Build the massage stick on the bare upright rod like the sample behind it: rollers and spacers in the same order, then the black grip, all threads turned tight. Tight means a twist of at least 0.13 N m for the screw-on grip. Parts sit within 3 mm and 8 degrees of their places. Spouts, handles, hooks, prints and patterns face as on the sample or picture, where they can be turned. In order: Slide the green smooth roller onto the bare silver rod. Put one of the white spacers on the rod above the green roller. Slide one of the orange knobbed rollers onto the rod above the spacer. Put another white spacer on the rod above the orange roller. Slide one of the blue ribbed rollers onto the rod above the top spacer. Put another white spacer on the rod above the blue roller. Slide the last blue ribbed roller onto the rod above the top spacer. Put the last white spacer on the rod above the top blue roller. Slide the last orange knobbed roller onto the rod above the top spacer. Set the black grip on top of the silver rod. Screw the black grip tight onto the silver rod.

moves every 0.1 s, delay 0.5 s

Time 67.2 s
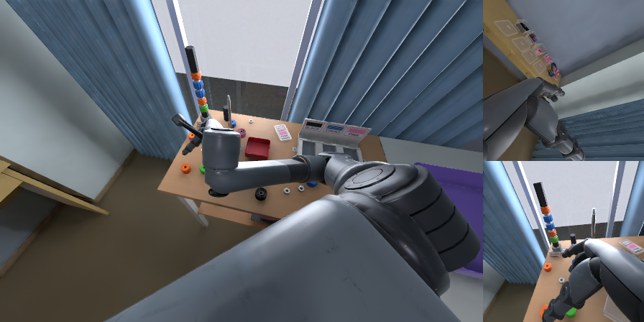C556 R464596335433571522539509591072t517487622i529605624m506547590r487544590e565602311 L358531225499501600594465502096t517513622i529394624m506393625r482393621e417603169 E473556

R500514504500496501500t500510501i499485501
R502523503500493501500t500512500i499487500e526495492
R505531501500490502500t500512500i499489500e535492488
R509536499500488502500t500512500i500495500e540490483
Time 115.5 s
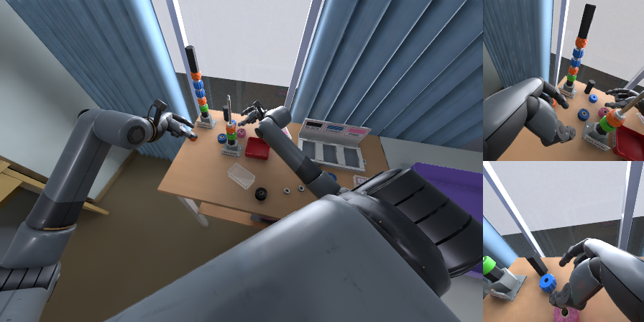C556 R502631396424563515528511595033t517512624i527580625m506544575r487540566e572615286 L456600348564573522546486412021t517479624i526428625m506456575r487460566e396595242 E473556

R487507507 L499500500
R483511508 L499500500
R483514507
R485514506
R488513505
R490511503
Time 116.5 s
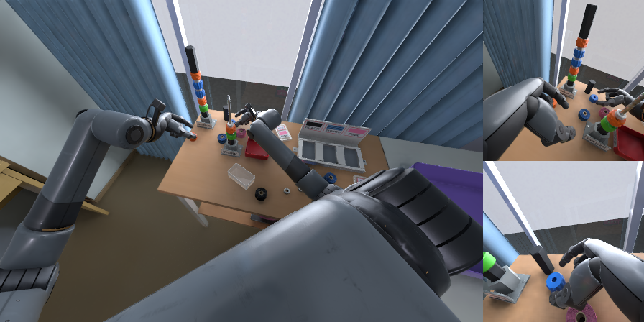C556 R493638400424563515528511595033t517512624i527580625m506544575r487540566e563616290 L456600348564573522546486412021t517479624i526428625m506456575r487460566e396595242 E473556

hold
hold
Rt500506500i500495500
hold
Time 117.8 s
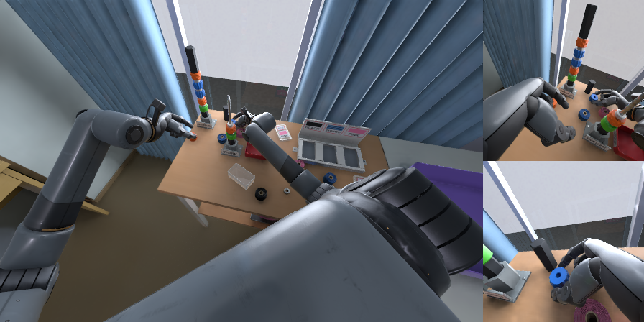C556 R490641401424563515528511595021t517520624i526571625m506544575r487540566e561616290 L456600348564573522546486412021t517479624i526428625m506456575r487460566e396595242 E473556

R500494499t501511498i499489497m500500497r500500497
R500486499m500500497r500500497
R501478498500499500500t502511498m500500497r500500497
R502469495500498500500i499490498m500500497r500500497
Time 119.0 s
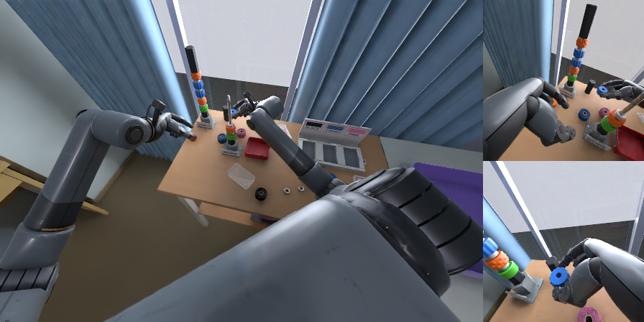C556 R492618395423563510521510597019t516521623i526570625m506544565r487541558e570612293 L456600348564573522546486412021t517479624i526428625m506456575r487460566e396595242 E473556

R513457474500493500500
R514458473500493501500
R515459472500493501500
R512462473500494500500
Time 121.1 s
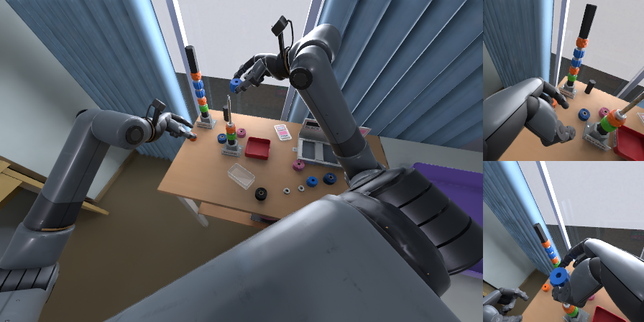C556 R495568363423563488493511599020t516521623i526570625m506545563r486542557e584599301 L456600348564573522546486412021t517479624i526428625m506456575r487460566e396595242 E473556

R500508500
R500510501500496500500
R500512501500493500500
R500515501500492500500
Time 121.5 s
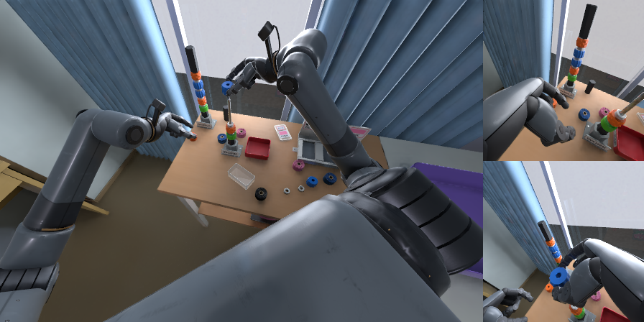C556 R491570363423563488494510599020t516521623i526570625m506545563r486542557e583599302 L456600348564573522546486412021t517479624i526428625m506456575r487460566e396595242 E473556

R500521501500491500500
R499532501500491500500
R500542501500491500500
R500542501500492500500
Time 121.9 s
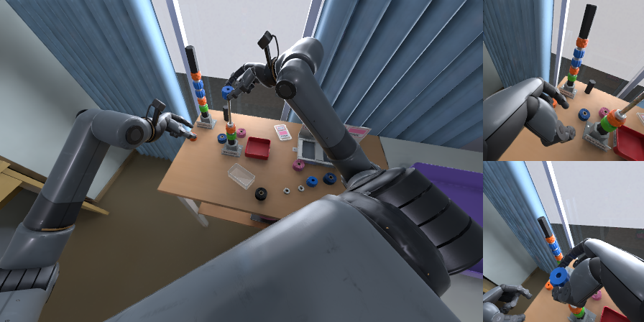C556 R491575363424563484488510599020t516521623i526570625m506545563r486542557e583601299 L456600348564573522546486412021t517479624i526428625m506456575r487460566e396595242 E473556

R500534501500492500500
R499524501500491500500
R499515501500492500500t503510498i499489497
R500508501500495500500
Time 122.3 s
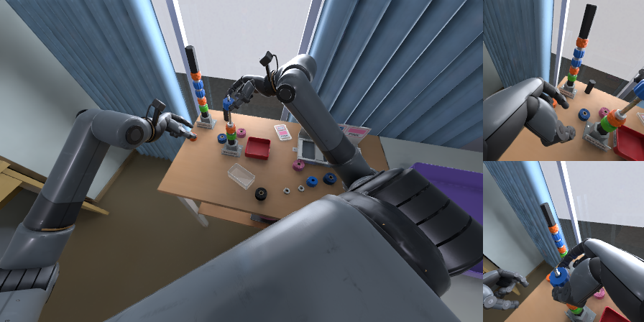C556 R491588363427563474475510596020t517521623i526570625m506545563r486542557e584604294 L456600348564573522546486412021t517479624i526428625m506456575r487460566e396595242 E473556

R500504501
hold
hold
hold
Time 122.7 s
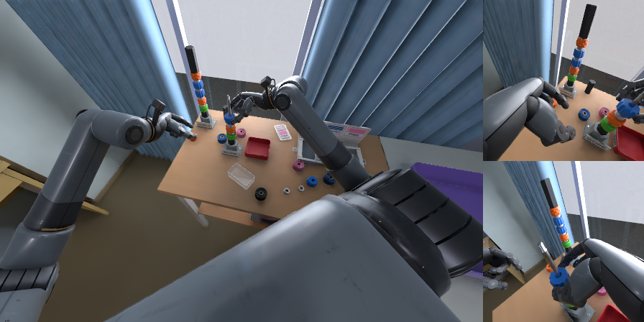C556 R491599363430563466464510593020t517521623i526570625m506545563r486542557e584605291 L456600348564573522546486412021t517479624i526428625m506456575r487460566e396595242 E473556

Rt501505499i499495499 L506503498500501500500
Rt500501500i500500501 L514507496500502500500
R500499499t500499500i500501500 L522511492500504500500
R501499500t500498500i500501500 L529514489500507500500
R502499501t500498500i500502499 L535516486500509500500
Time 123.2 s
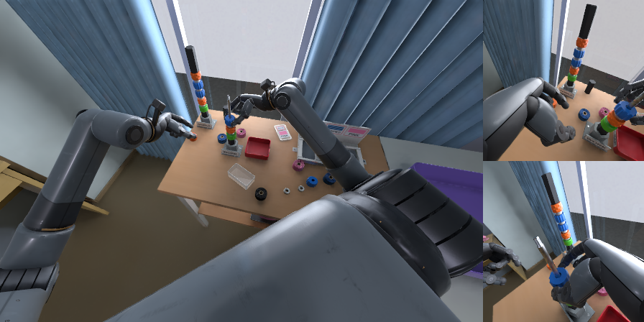C556 R491601363431563464461510592020t517521623i526570625m506545563r486542557e584605292 L456600348564573522546486412021t517479624i526428625m506456575r487460566e396595242 E473556

R504498502t500497500i500503500 L540517483501510500500e512512499
R509497505t500494500i501508500m500499504r500499504 L541517481501510499500e513513498
R515497507m500498507r500499505 L542516480500510499500e512510499
R523496512m500498507r500499505 L542516480500510500500e511509501
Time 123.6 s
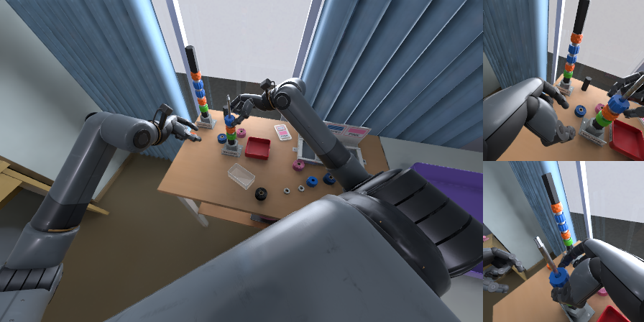C556 R491601363431563464462510592022t517519623i526571625m506545563r486542557e584605292 L463603345565573519542486410021t517479624i526428625m506456575r487460566e397597242 E473556

R530495516m500500506r500499505 L541515479500510500500e511508501
R538495519m500501505r500499505 L541515478500510500500e512509501
R542496520 L540514478501510500500e513508502
R540497518m500500502 L541514477501511500500e513508502
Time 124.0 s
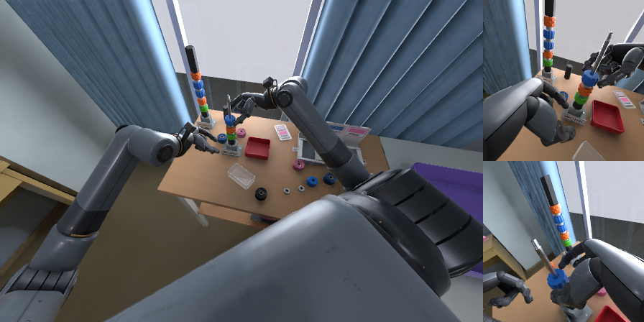C556 R494600365431563464462510592029t517515623i526577625m506544566r487542559e585604292 L480611337568573510528487405021t517479624i526428625m506456575r487460566e403602241 E473556

R534498516 L540514477500511500500e514507503
R524499511 L540515477500510500500
R516499508 L540516478500510499500
R508500504 L535516482500509499500
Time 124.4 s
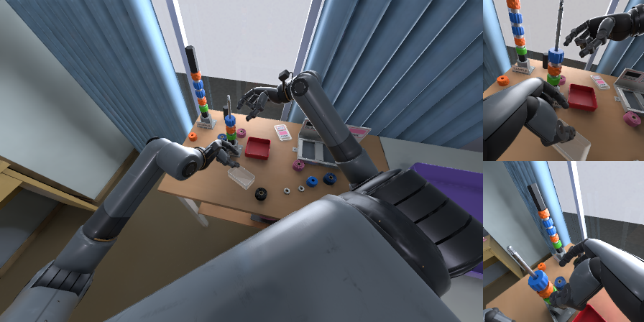C556 R508598372431563464462510592033t517512623i527580625m506544574r487540566e589601292 L498618328568573500514487402021t517479624i526428625m506456575r487460566e408606242 E473556

L529514487500507500500
L521512493500504500500
L514509496500503500500
L507504498
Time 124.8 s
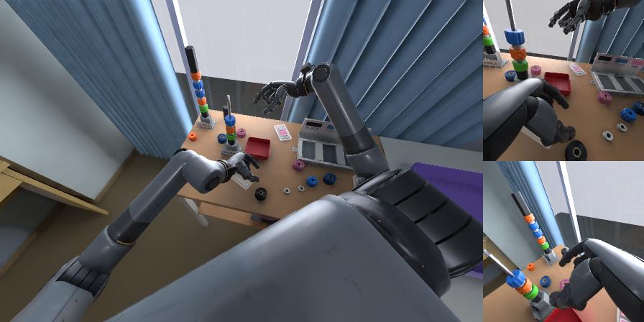C556 R521597378431563464461510592033t517512623i527580625m506544575r487540566e590599293 L516624317568573490498488401021t517479624i526428625m506456575r487460566e414609244 E473556

hold
hold
hold
L507504500e507504499
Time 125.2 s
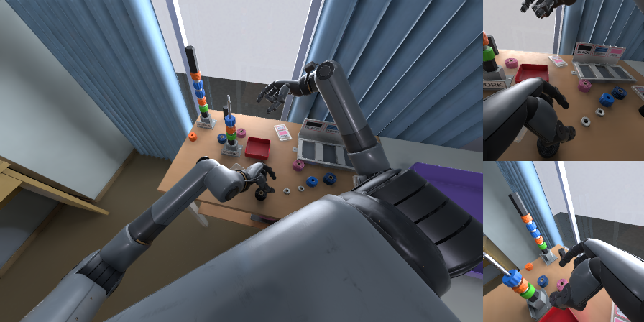C556 R522598379431563464462510592033t517512623i527580625m506544575r487540566e590599294 L527630312567573484489488401021t517479624i526428625m506456575r487460566e419610246 E473556

L514508501
L518511500
L519513499
L517514498
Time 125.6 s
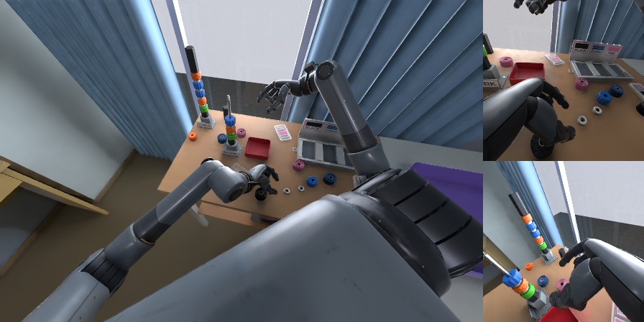C556 R522598379431563464462510592033t517512623i527580625m506544575r487540566e591599294 L529631312566573483488488401021t517479624i526428625m506456575r487460566e420610246 E473556

L514513498
L510511499
L506509499
L503506499
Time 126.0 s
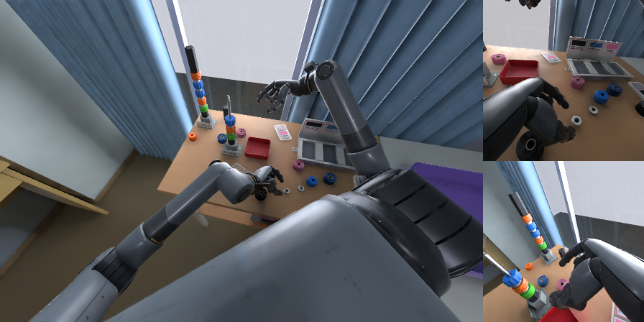C556 R522597379431563464462510592033t517512623i527580625m506544575r487540566e590598294 L535634312566573483488488402021t517479624i526428625m506456575r487460566e424611247 E473556

L501504500
hold
hold
Lt500497500i499504500
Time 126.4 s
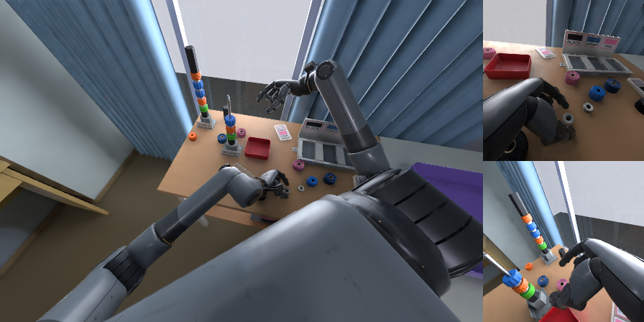C556 R522597379431563464462510592033t517512623i527580625m506544575r487540566e590598294 L540640311566573483488488402021t517479624i526428625m506456575r487460566e429612248 E473556

Lt500495500i499506500
Lt500495500i499507500
Lt500496500i499507499
Lt500496500i499507500
Lt500495500i500506500
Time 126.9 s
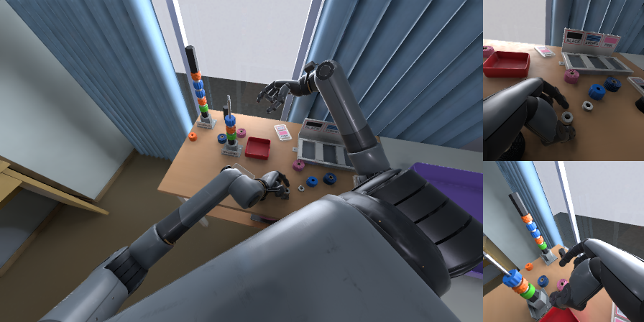C556 R522597379431563464462510592033t517512623i527580625m506544575r487540566e591598294 L541641311566573483488488401020t517479624i526429625m506456575r487460566e429612247 E473556

Lt500495500i500506500
Lt500496499i500504498
Lt500492498i499506497m500500497r500500497
hold
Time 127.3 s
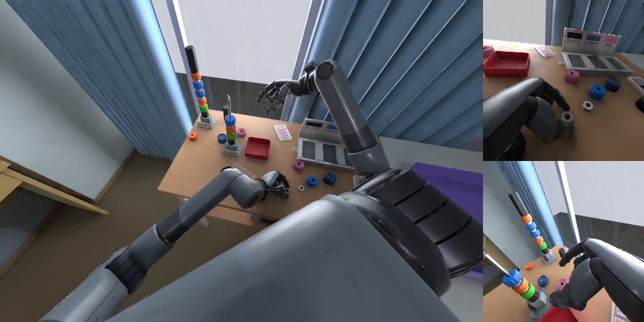C556 R522597379431563464462510592033t517512623i527580625m506544575r487540566e591599294 L541641311566573483488488401012t517475624i525436625m506456575r487460566e429612247 E473556

L500500500t500490498i499507498m500500497r500500497
L500496500t500491498m500500497r500500497
L498491501t500492499i499506499m500500497r500500497e500501499
L495483503t502494499i500505499m500500497e498499501
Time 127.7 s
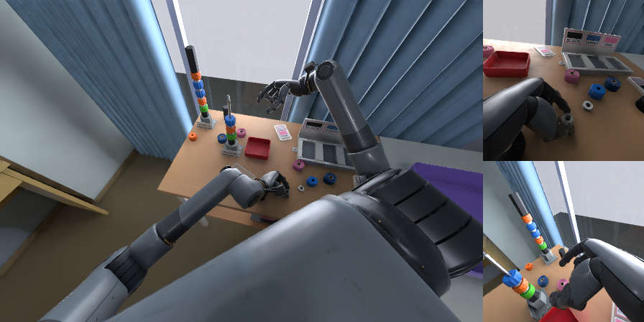C556 R522597379431563464462510592033t517512623i527580625m506544575r487540566e591599294 L541641311566573483488488402010t517474624i525440626m506456575r487460566e429612247 E473556

L492476505500499500500r500499499e490491510
L486469508501496500500e482483518
L480465512500494500500e476478521
L474464515500493500500e477480516
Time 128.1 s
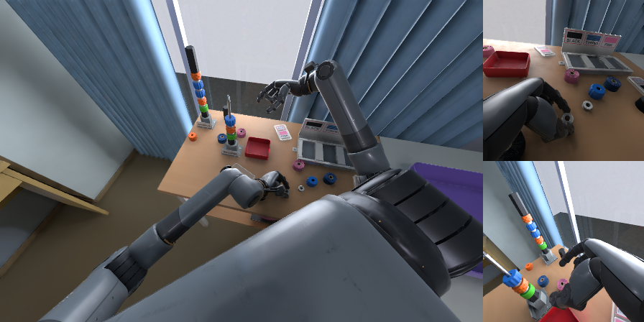C556 R522597379431563464462510592033t517512623i527580625m506544575r487540566e590599294 L541640311566573483488488401008t516473624i525440625m506456571r487460562e429612247 E473556

L470463517500493500500e481486508
L468464518500492500500e484489504
L468466519500492500500e486489503
L468466520500492500500i500507498m500500501e487489504
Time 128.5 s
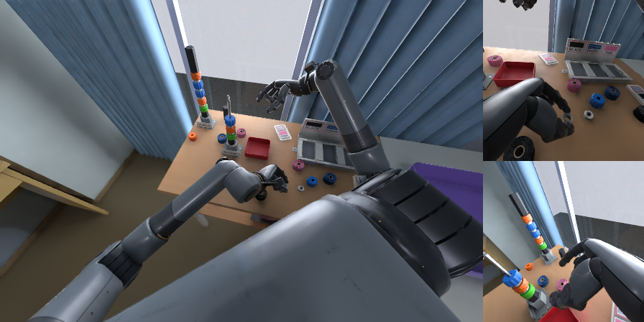C556 R522597379431563464462510592033t517512623i527580625m506544575r487540566e590599294 L537631313567573485491489401008t517473624i525440625m506456568r487459560e425609251 E473556

L467468520500492500500i500506498e487488504
L466468521500491500500e488487505
L466468522500491500500r500500501e489487506
L467468522500492500500e490486507
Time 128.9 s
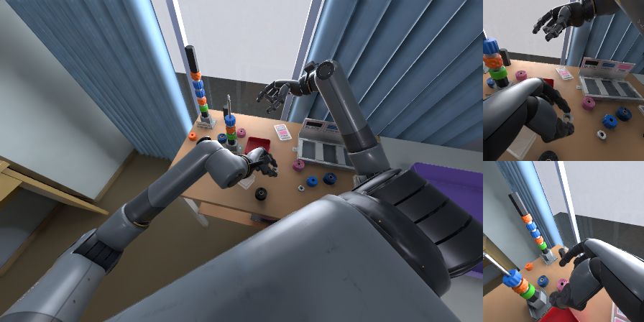C556 R522597379431563464462510592033t517512623i527580625m506544575r487540566e591598294 L523613322568573494504488401009t517473624i525440625m506456568r487459560e415601256 E473556

L467469523500492500500e491485507
L467469524500492500500e492484508
L467469524500491500500e493483509
L468469524500491500500e494482510
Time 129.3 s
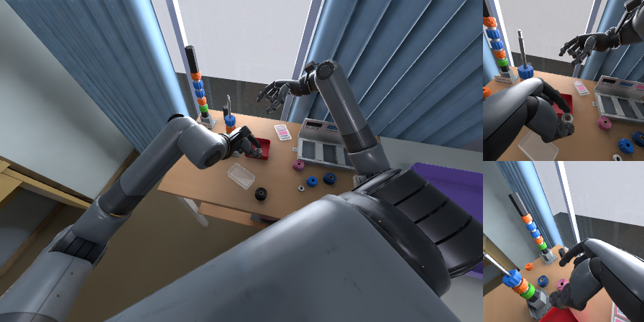C556 R522597379431563464462510592033t517512623i527580625m506544575r487540566e591599294 L508599331568573503516488402009t517473624i525440625m506456569r487459560e410595258 E473556

L471469524500492500500e496481511
L477472523500493500500e498482511
L483476521501494500500e501484511
L490482517500495501500e503487511
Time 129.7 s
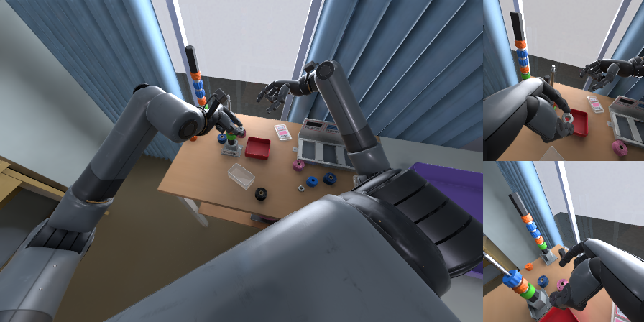C556 R522597379431563464462510592033t517512623i527580625m506544575r487540566e591598294 L495587340568573510527488404009t517473624i525440625m506456569r487459561e407590261 E473556

L497488513500496501500
L500494507
hold
hold
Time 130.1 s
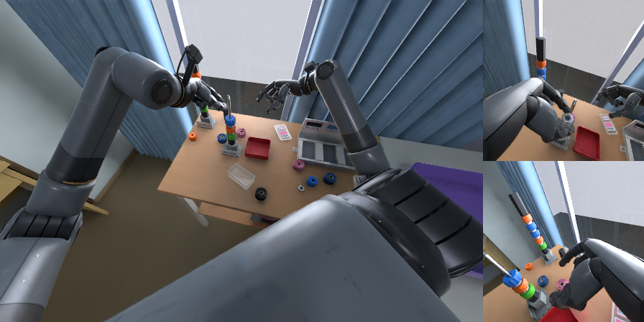C556 R522597379431563464462510592033t517512623i527580625m506544575r487540566e591598294 L482572352566573518539488409009t517473624i525440625m506456569r487459561e405581266 E473556

hold
L504500502
L509500505499500499500
L513501507
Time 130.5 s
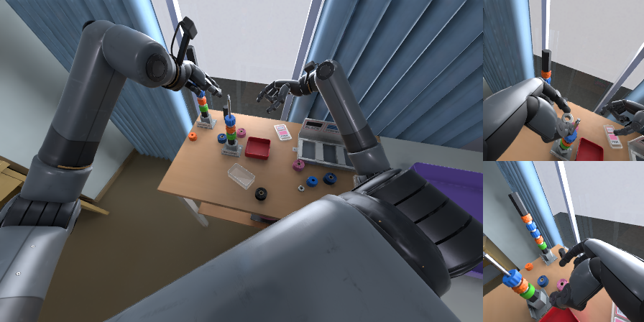C556 R522597379431563464462510592033t517512623i527580625m506544575r487540566e590598294 L481568357565573521543488410009t517473624i525440625m506456569r487459561e406578269 E473556

L514501508499500500500
L512502507
L509504504499500500500
L505505502
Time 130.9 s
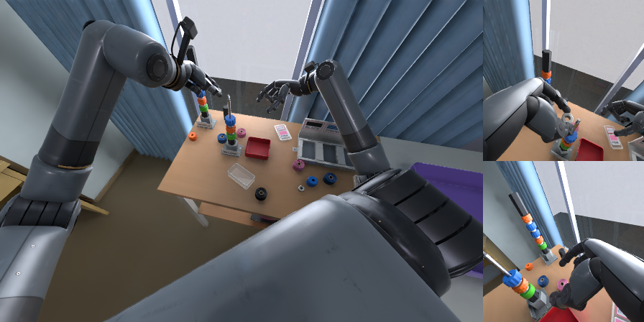C556 R522597379431563464462510592033t517512623i527580625m506544575r487540566e591598294 L481568357565573522543488410009t517473624i525440625m506456569r487459561e407577270 E473556

L501506501
L500507500
L500508500
L500509500
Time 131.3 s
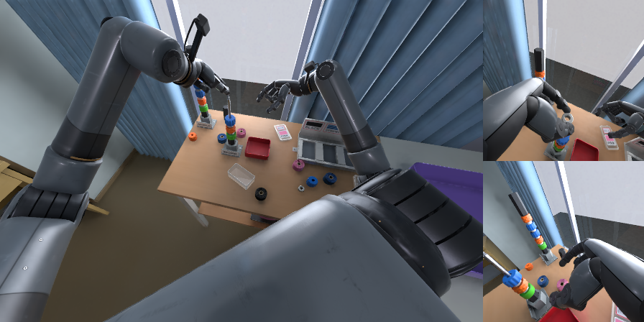C556 R522597379431563464462510592033t517512623i527580625m506544575r487540566e590598294 L487569361565573520543486411009t517473624i525440625m506456569r487459561e411576273 E473556

L500511500
L500513500e502509496
L499516499
L500523499
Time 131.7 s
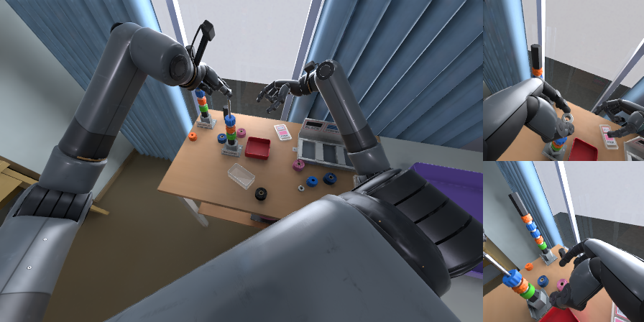C556 R522597379431563464462510592033t517512623i527580625m506544575r487540566e591598294 L488572361565573520543486411009t517473624i525440625m506456569r487459561e411577273 E473556

L500530500
L500529500
L500524500e501513492
L500519500
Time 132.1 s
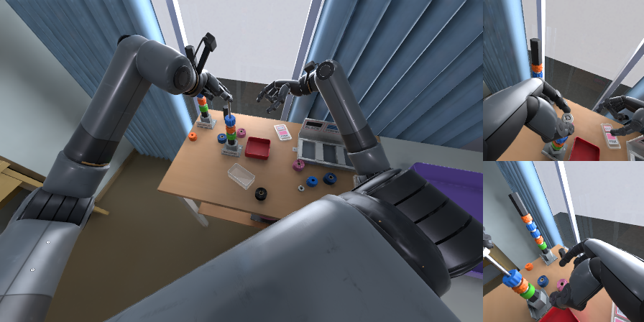C556 R522597379431563464462510592033t517512623i527580625m506544575r487540566e591598294 L488577361565573520543486411009t517473624i525440625m506456569r487459561e411580271 E473556

L500513499
L499508499
L500505500
hold
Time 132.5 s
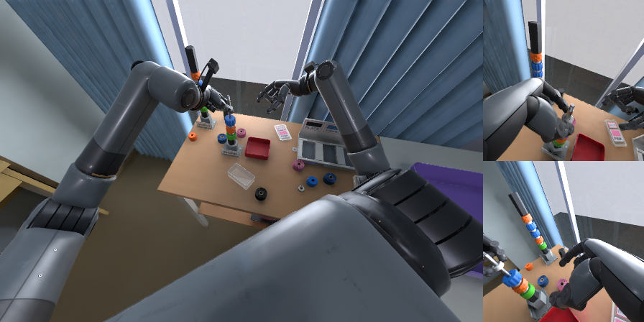C556 R522597379431563464462510592033t517512623i527580625m506544575r487540566e591599294 L488587361565573520543486411009t517473624i525440625m506456569r487459561e411584268 E473556

hold
hold
Lt501497499i500503499
Lt500499500i500501500
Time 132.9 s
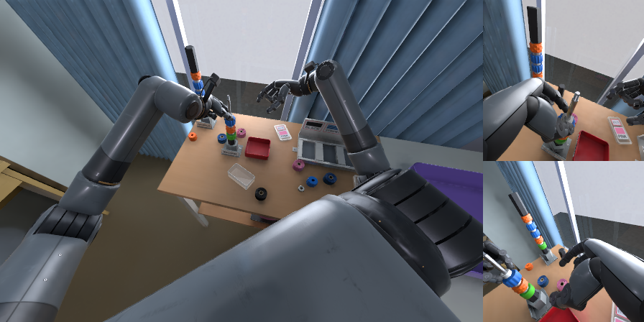C556 R522597379431563464462510592033t517512623i527580625m506544575r487540566e591598294 L488594361565573520543486411009t517473624i525440625m506456569r487459561e411588266 E473556

L500499500t500501500i500499500
Lt500502500i500498500
Lt500502500i500498500
Lt500503500i500497500
Lt500507500i501491500m500500502r500500502
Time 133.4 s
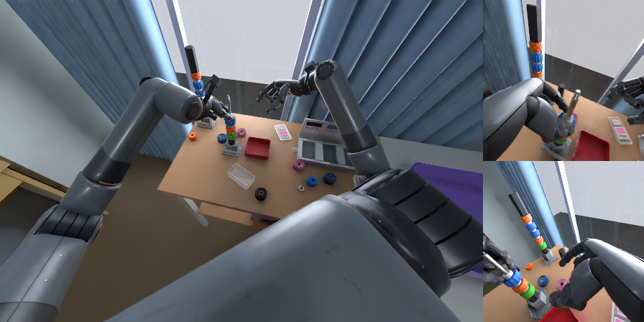C556 R522597379431563464462510592033t517512623i527580625m506544575r487540566e591598294 L488594361565573520543486411009t517474624i525440625m506456569r487459561e411588266 E473556

Lt500511500i501486500m500500504r500501504
Lt500512500i501485500m500500505r500501504
Lt500506499
Lm500500502r500500502
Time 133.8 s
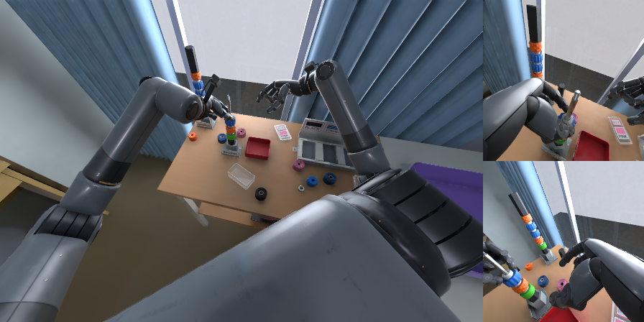C556 R522597379431563464462510592033t517512623i527580625m506544575r487540566e590598294 L488594361565573520543486411013t516476624i525437625m506456569r487459561e411588266 E473556

hold
hold
hold
hold
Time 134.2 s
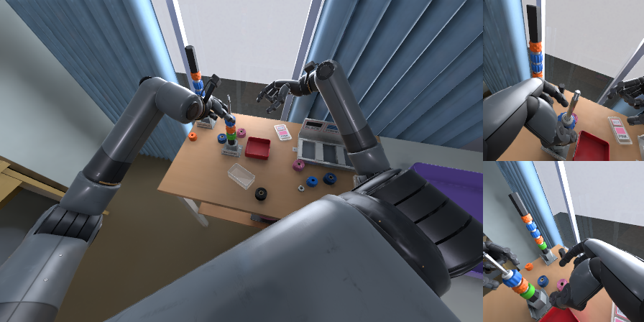C556 R522597379431563464462510592033t517512623i527580625m506544575r487540566e590598294 L488594361565573520543486411033t516488624i526421625m506456574r487460565e411588266 E473556

hold
L498499499
L497498499
L493497498
L488495496
L482494492
L475494487e485504485
L484498478500503499500
